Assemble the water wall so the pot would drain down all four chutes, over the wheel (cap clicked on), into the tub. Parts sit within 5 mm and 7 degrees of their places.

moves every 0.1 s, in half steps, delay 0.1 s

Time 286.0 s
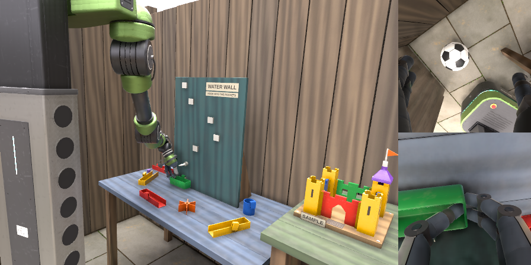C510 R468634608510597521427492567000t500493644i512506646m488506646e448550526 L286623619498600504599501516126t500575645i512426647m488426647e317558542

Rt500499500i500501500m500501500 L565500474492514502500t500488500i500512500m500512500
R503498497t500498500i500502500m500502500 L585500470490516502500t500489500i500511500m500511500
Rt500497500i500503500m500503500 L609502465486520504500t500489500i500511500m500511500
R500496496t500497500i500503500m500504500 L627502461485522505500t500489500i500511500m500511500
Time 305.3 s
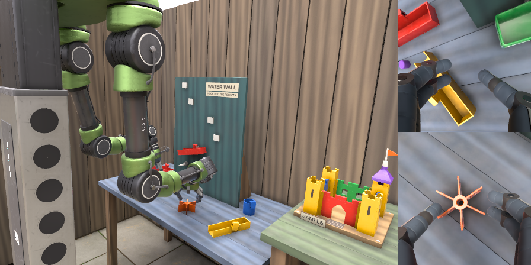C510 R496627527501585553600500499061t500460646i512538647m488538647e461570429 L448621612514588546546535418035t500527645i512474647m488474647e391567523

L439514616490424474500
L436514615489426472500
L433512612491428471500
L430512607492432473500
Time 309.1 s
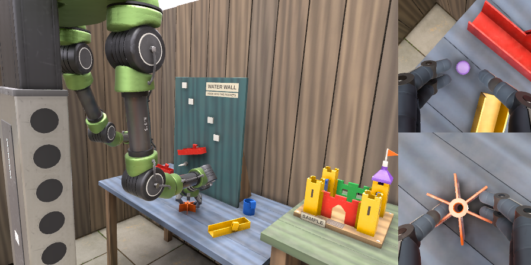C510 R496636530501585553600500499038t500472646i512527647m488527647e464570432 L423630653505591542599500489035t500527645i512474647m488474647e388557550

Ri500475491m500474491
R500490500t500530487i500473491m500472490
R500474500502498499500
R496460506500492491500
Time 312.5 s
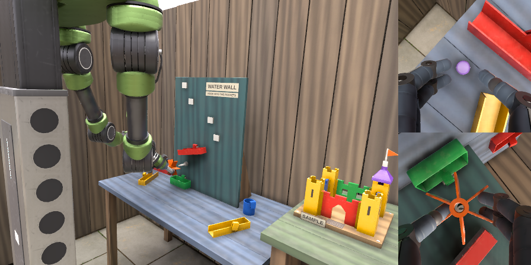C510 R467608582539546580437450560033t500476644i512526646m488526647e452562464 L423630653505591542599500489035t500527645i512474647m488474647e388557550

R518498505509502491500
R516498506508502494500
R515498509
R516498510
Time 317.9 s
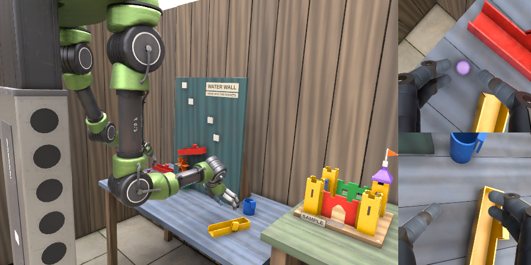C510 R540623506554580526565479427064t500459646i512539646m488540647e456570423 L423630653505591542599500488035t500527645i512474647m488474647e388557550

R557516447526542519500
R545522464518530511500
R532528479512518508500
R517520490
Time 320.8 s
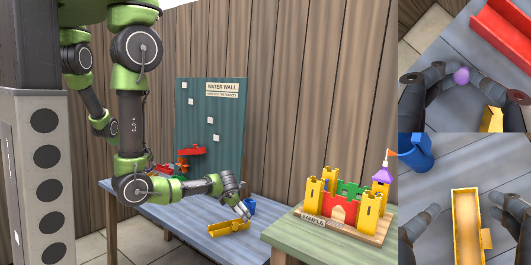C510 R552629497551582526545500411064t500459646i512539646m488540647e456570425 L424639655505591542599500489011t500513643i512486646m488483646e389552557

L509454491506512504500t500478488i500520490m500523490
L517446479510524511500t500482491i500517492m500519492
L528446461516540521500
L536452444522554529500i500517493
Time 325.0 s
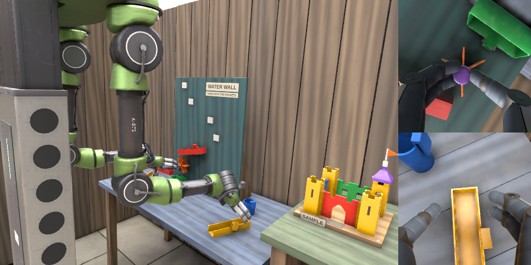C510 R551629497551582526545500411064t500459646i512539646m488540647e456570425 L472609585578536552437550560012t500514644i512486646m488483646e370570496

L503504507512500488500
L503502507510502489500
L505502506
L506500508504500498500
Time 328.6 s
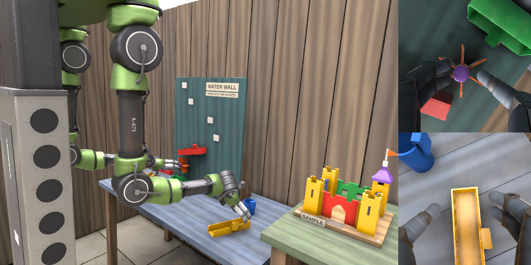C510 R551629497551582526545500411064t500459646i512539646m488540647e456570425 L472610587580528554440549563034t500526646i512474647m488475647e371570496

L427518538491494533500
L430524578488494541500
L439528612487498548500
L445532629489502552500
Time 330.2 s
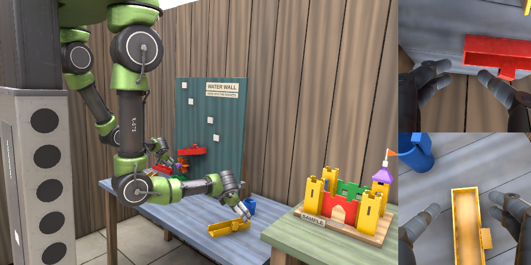C510 R551629497551582526545500411064t500459646i512539646m488540647e456570425 L461629647542577549424501565034t500526646i512475647m488475647e405559540

hold
hold
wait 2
L501510502t500496500i500505500m500505500
L504520505503500501500t500495500
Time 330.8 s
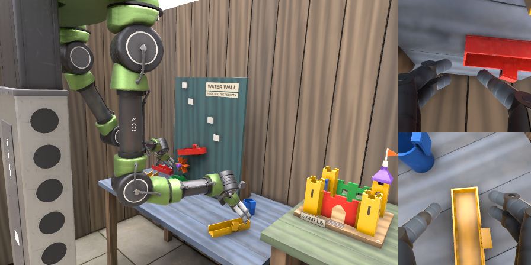C510 R551629497551582526545500411064t500459646i512539646m488540647e456570425 L461629647542577548424501565034t500526646i512475647m488475647e405558541

L506532508t500495500i500505500m500505500
L509538509t500492497i500506498m500506498
L509536509t500499500i500501500m500501500
L507528506i500501500m500500501
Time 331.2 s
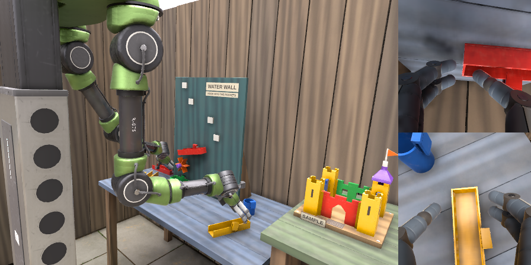C510 R551629497551582526545500411064t500459646i512539646m488540647e456570425 L463635649542576549424500565019t500518644i512481646m488482646e408555545

L503516503i500499501m500499501
hold
hold
hold
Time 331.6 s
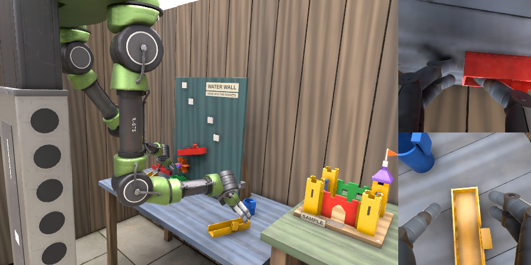C510 R551629497551582526545500411064t500459646i512539646m488540647e456570425 L464638650542576549424500565022t500520645i512481647m488480647e412551550

hold
Lt500495500i500505500m500506500
hold
Lt500495500i500505500m500506500
Lt500495500i500506500m500506500
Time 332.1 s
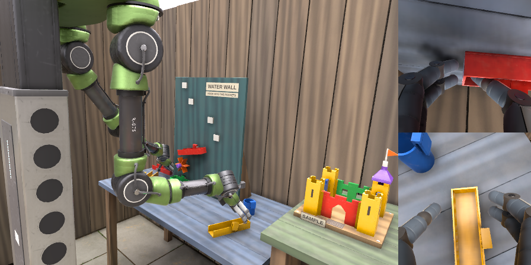C510 R551629497551582526545500411064t500459646i512539646m488540647e456570425 L464638650542576549424500565014t500516645i512484647m488485647e412550550

Lt500495500i500505500m500506500
Lt500495500i500506500m500506500
Lt500495500i500506500m500506500
Lt500495500i500506500m500505500
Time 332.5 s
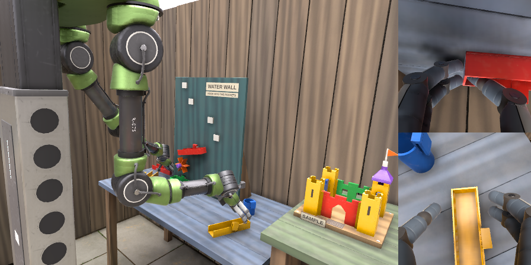C510 R551629497551582526545500411064t500459646i512539646m488540647e456570425 L464638650542576549424500565003t500511646i512489647m488492647e412550550

L497494499t500499499i500501499m500502499
L497484499t500488493i500509495m500511494
L496470500t500477486i500517491m500520489
L494454496500498500500
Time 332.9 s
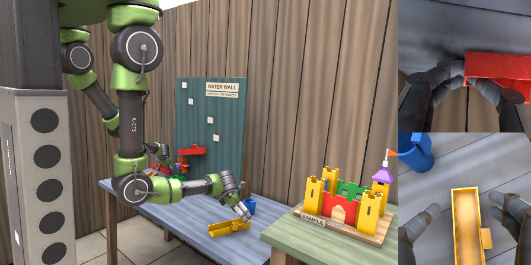C510 R551629497551582526545500411064t500459646i512539646m488540647e456570425 L463637650542576549424500565000t500508645i512493646m488494647e411551549

L484448483t500479488m500518491
L468448464502498499500t500480489
L453454440500496500500
L443456420t500477486i500519490m500520489
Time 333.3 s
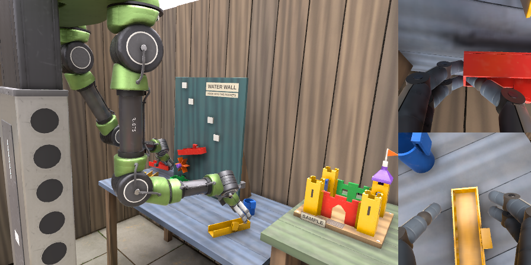C510 R551629497551582526545500411064t500459646i512539646m488540647e456570425 L460629646541576550423499564000t500508644i512493646m488494646e406558541

L450450402497494503500t500474484i500521489m500522488
L465440386494494507500t500472482i500523487m500524486
L488434378493494508500
L507434376493496508500
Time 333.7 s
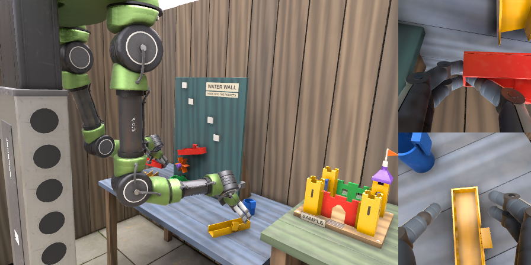C510 R551629497551582526545500411064t500459646i512539646m488540647e456570425 L451620629537579549421499561000t500507644i512493646m488494646e394567523

L517440384493500503500
L520448396
L521458416496502500500
L518468434
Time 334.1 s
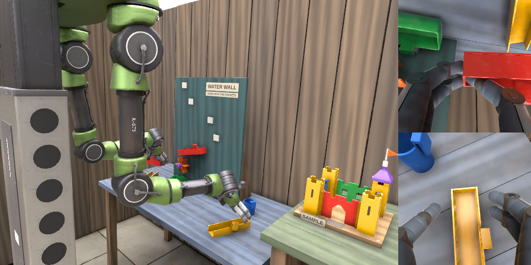C510 R551629497551582526545500411064t500459646i512539646m488540647e456570425 L454610609535581546421499561000t500507644i512493646m488494646e388569512

L514478458
L507488477
hold
hold
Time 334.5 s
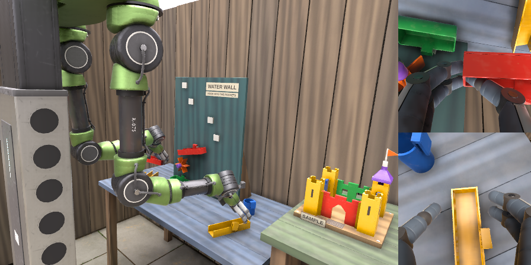C510 R551629497551582526545500411064t500459646i512539646m488540647e456570425 L456607602535582546421500561000t500507644i512493646m488494646e386570508

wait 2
R499490498e500492500 L500490500e501492502
R499476498e500476500 L500474500e501476502
R500458500e500460500 L497456499e501460502
R500442500e500452500 L497442499e501450502
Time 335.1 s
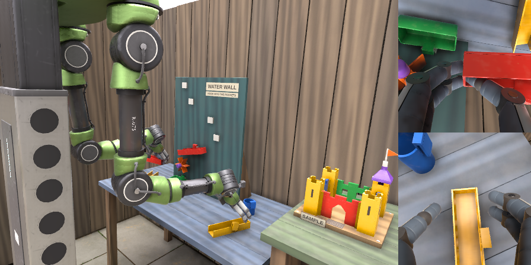C510 R551627497551582526545500411064t500459646i512539646m488540647e456569425 L456605602535582545421500561000t500507644i512493646m488494646e386568508

R498438501e500448500 L497438499t500477487i500520490m500521489e501448502
R497440499e500448500 L499440498t500481490i500516492m500518491e501448502
R499444498e500448500 L499444498e501448502
R499446498e500448500 L499446498e501448502
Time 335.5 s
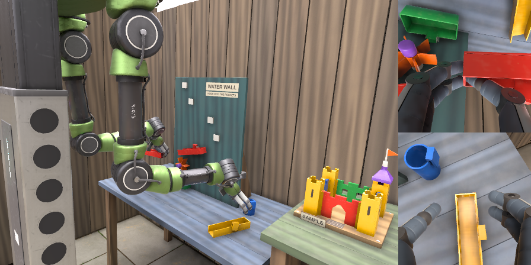C510 R551617497551582526545500411064t500459646i512539646m488540647e456560424 L456595602535582545421500561000t500507644i512493646m488494646e386560508

R499446498e500448500 L500448500e501448502
R500448500e500448500 L500448500e501448502
R500454500e503448501 L497454499e500448500
R500468500e503456501 L497468499e500456500
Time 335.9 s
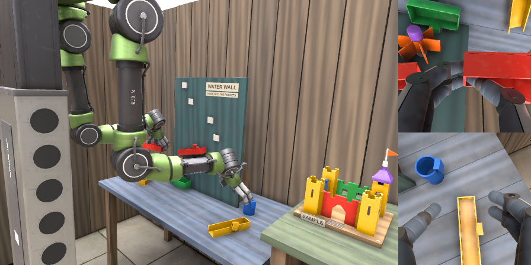C510 R551608497551582526545500411064t500459646i512539646m488540647e456551424 L456585602535582545421500561000t500508644i512493646m488494646e386550508

hold
hold
hold
hold
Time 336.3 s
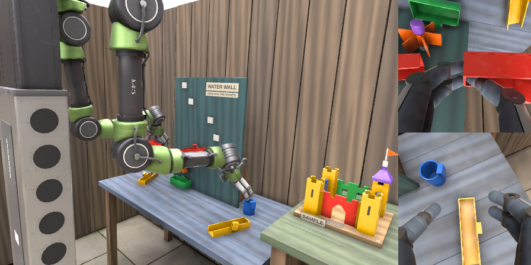C510 R552604497551582526545500411064t500459646i512539646m488540647e456545425 L456582602535582545421500561000t500508644i512493646m488494646e386545508

L512490488499500498500
L528482474498502496500
L549474458497502495500
L566466447497502495500
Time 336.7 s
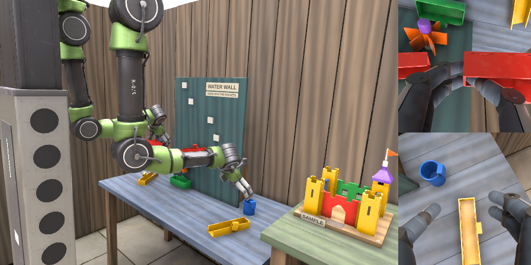C510 R552604497551582526545500411064t500459646i512539646m488540647e456545425 L459580599536582545421501562000t500508644i512493646m488494646e386545508

L584460433497504493500
L597452424497504493500
L605448416496504491500
L608446410494504492500t500479488i500518491m500519490
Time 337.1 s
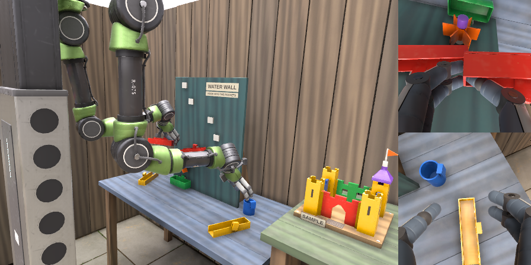C510 R552604497551582526545500411064t500459646i512539646m488540647e456545425 L474573587540581543422506563000t500508644i512493646m488494646e391544509

L610444409493504490500t500476486i500520489m500521488
L610444409494504487500t500473484i500522488m500524487
R497498499 L610444409494504487500t500472482i500523487m500525485
L610444409494506487500t500477487i500520490m500521489
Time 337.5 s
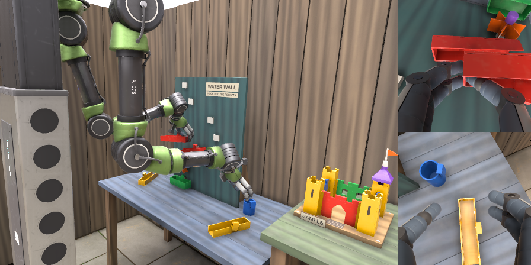C510 R552604497551582526545500411064t500459646i512539646m488540647e456545425 L494564571546579539424512564000t500507644i512493646m488495646e402542511

L610444409496506486500t500481490i500517492m500518491
L608444408496504486500
L599444410497504488500
L592446413498504490500
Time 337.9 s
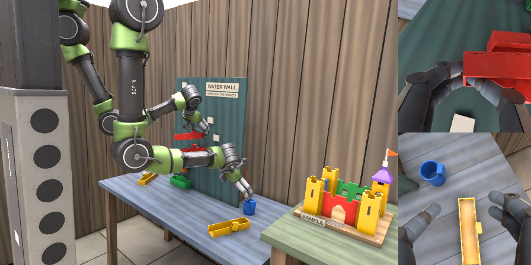C510 R552604497551582526545500411064t500459646i512539646m488540647e456545425 L513554555553577536427520565000t500508644i512493646m488494646e415538509

L583454427
L572462442497502495500
L560474468
L547484487498502496500
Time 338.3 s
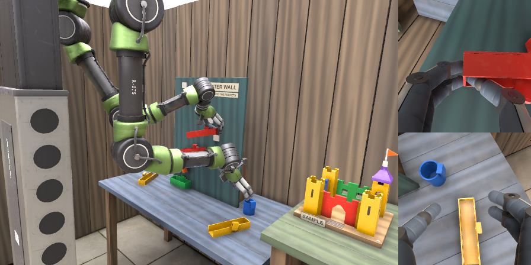C510 R552604497551582526545500411064t500459646i512539646m488540647e456545425 L528546542557575535429523566000t500508644i512493646m488494646e427532506

L528492498
hold
hold
hold
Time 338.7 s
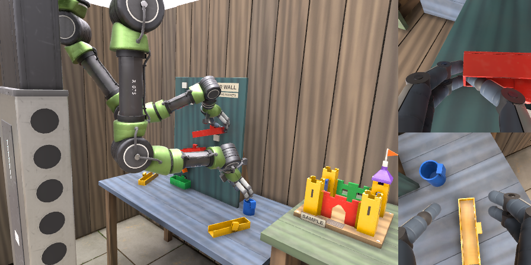C510 R552604497551582526545500411064t500459646i512539646m488540647e456545425 L534545542558574534430524567000t500508644i512493646m488494646e433529506

hold
hold
L496498502
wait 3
L503502505503506501500
L508508512503510501500
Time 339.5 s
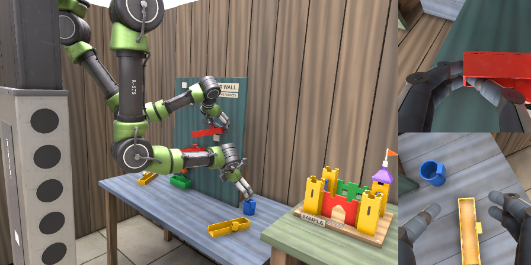C510 R552604497551582526545500411064t500459646i512539646m488540647e456545425 L533545542558574534430524567000t500508644i512493646m488494646e432529506

L511510515504512500500
L510510513503510501500
L510508513503508501500
L509508514
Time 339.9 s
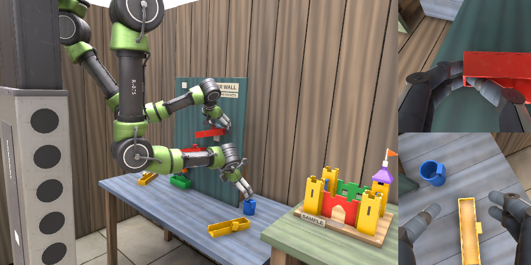C510 R552604497551582526545500411064t500459646i512539646m488540647e456545425 L536547544559574531434523572000t500508644i512493646m488494646e432529507

L507510510
L503512505
L501518502
L498524501
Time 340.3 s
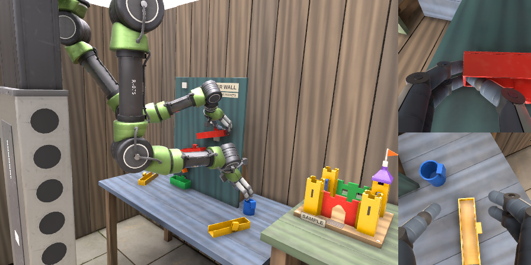C510 R552604497551582526545500411064t500459646i512539646m488540647e456545425 L537549546560574531435522573000t500508644i512493646m488494646e433528507

L496528502499500498500
L496528502498500496500
L497526499497500497500
L497520499497500497500
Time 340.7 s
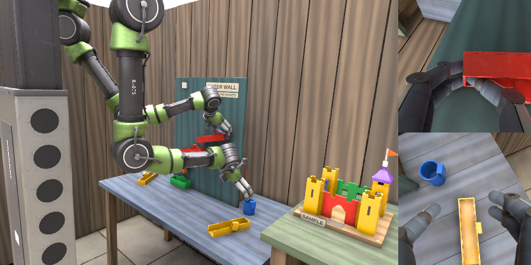C510 R552604497551582526545500411064t500459646i512539646m488540647e456545425 L537555546560574530435523573000t500508644i512493646m488494646e432529507

hold
L498504501
hold
hold
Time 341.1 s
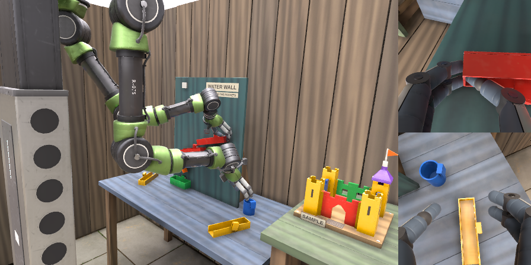C510 R552604497551582526545500411064t500459646i512539646m488540647e456545425 L538557546561574529435525572000t500508644i512493646m488494646e431530508

L496498500
R497502499 Lt500485493i500513494m500514493
R497516499 L498498501t500495498i500505498m500505498
R497536499 Lt500501500i500499500m500499500
R500560500 Lt500502500i500498500m500498500
R500580500 Lt500503500i500497500m500497500
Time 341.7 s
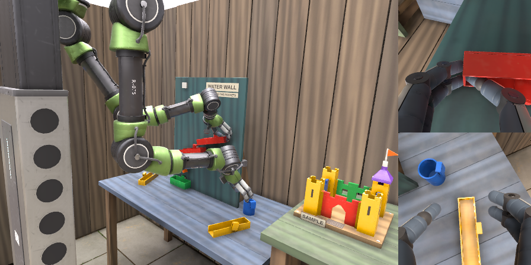C510 R551607496551582526545500411064t500459646i512539646m488540647e457545425 L538557546561574529435525572000t500509645i512492646m488493647e431530508

R497588499 Lt500504500i500496500m500496500
R497584499 L495496498t500510500i500491500m500489500
R497568499 L486482493
R497552499 L476468487
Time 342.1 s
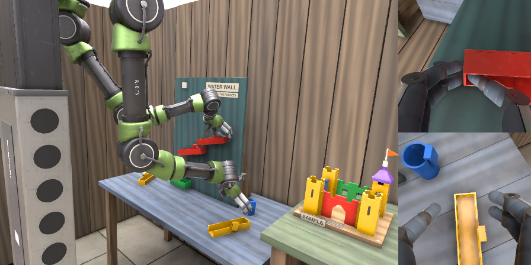C510 R552621497551582526545500411064t500459646i512539646m488540647e460545427 L538557546561574529435525572010t500514645i512487646m488488647e431530508

R497530499 L462456471t500502501
L453460456498498501500
L451502441
L455552437497498503500
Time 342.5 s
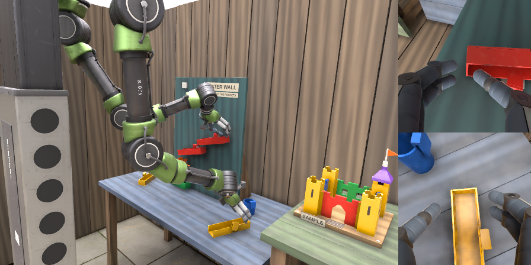C510 R552629496551582526545500411064t500459646i512539646m488540647e463545428 L532551542561574529435525572022t500520646i512481646m488481647e428532506

L463588449499500503500
R498498501 L470596468500502500500
L477586484501502497500
L482568491
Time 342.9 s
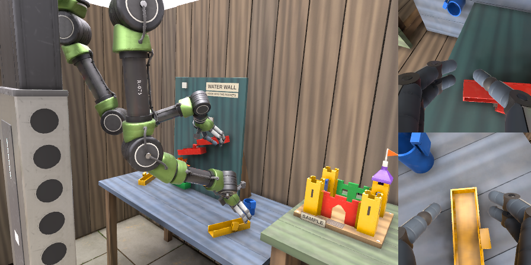C510 R552629496551582526545500411064t500459646i512539646m488540647e463545428 L526563533560575529435525572022t500520646i512481646m488481647e420536503

L489542494501500497500
hold
hold
hold
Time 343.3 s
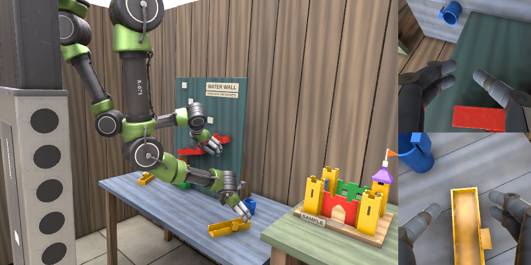C510 R552628496551582526545500411064t500459646i512539646m488540647e463545428 L524572531561574529435525572022t500520646i512481646m488481647e415538502

hold
hold
hold
R496498502
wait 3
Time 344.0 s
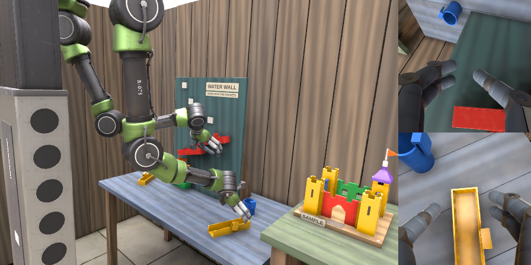C510 R551629497551582526545500411064t500459646i512539646m488540647e463545428 L524572531561574529435525572022t500520646i512481646m488481647e415538502

R501508502
R505520502
R509534505
R511540506
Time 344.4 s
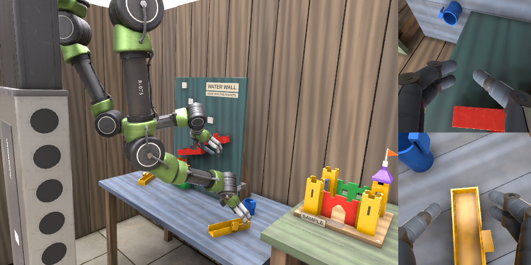C510 R552631497551582526545500411064t500459646i512539646m488540647e464545429 L524572531561574529435525572022t500520646i512481646m488481647e415538502

R509538505
R509528505
R503516503
hold
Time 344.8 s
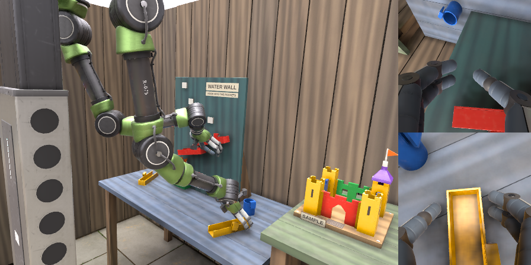C510 R554637498551582526545500411064t500459646i512539646m488540647e469545432 L524572531561574529435525572022t500520646i512481646m488481647e415538502

hold
R497498499
hold
Rt500504500i500496500m500496500
Rt500512500i500488500m500488500
Rt500512500i500488500m500488500
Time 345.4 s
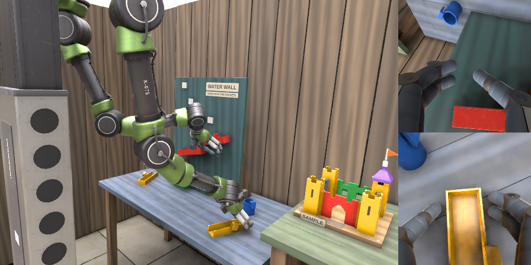C510 R554638498551582526545500411062t500460646i512539646m488539647e470545433 L524572531561574529435525572022t500520646i512481646m488481647e415538502

Rt500512500i500488500m500488500
Rt500508498i500494499m500494499
Rt500520493i500485496m500486496
Rt500531487i500476492m500476492
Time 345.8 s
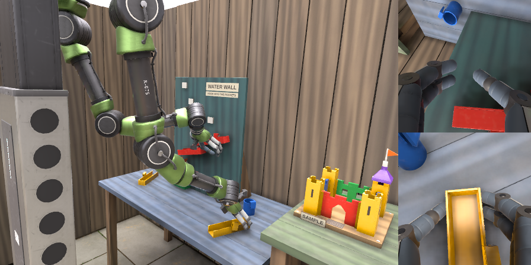C510 R554638498551582526545500411041t500470646i512529647m488529647e470545432 L524572531561574529435525572022t500520646i512481646m488481647e415538502

Rt500532486i500474491m500474491
R498496501t500532486i500472490m500472490
R498484501
R496470502499496498500
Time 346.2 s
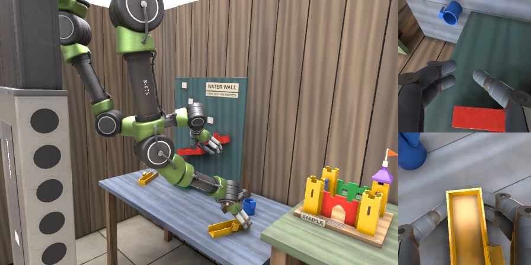C510 R554638498551582526545500411038t500473644i512528647m488528647e470545432 L524572531561574529435525572022t500520646i512481646m488481647e415538502

R488458503499488498500
R477454506497476499500
R458470509496456502500
R440492512496440502500
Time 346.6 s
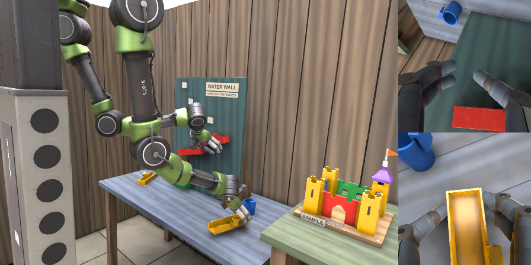C510 R553632499550582529551499414038t500473644i512528647m488528647e467545431 L524572531561574529435525572022t500520646i512481646m488481647e415538502

R430502515497428499500
R426502516497422499500
R423500514497420499500
R421500510498420501500
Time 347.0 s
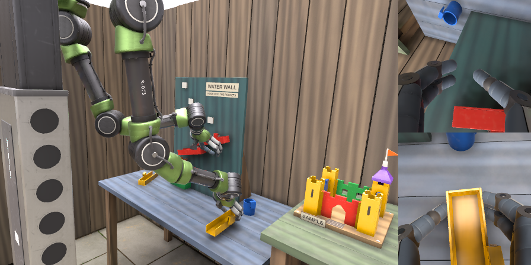C510 R541631502535582544580497441038t500473644i512528647m488528647e468545431 L524572531561574529435525572022t500520646i512481646m488481647e415538502

R423496509499420503500
R427490509502422504500
R437500507503432505500
R451514503503446505500
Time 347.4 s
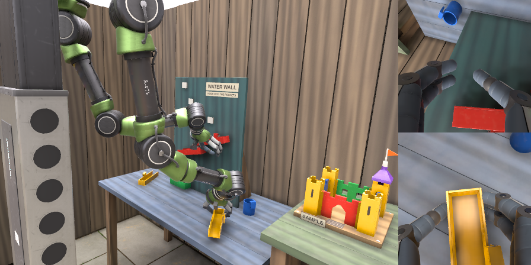C510 R527631504510583555599497485038t500473644i512528647m488528647e472544433 L524572531561574529435525572022t500520646i512481646m488481647e415538502

R467530500502464504500
R482536499
R491532500
R495524498
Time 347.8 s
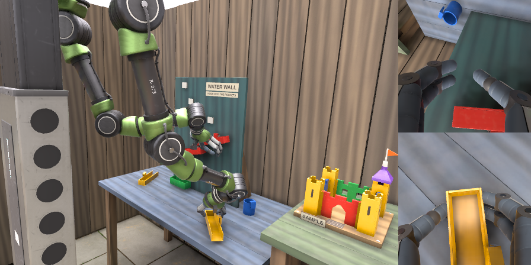C510 R520635504494582557599500511038t500473644i512528647m488528647e478543437 L524572531561574529435525572022t500520646i512481646m488481647e415538502

R497512499
hold
hold
hold
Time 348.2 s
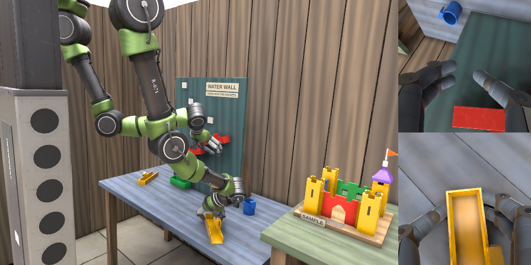C510 R520638504494582557599500511038t500473644i512528647m488528646e480542439 L524572531561574529435525572022t500520646i512481646m488481647e415538502

R498502501t500516495i500485496m500485496
R498504501t500501500i500499500m500499500
Rt500499500i500501500m500501500
R497502499t500498500i500503500m500503500 L497500499499498498500
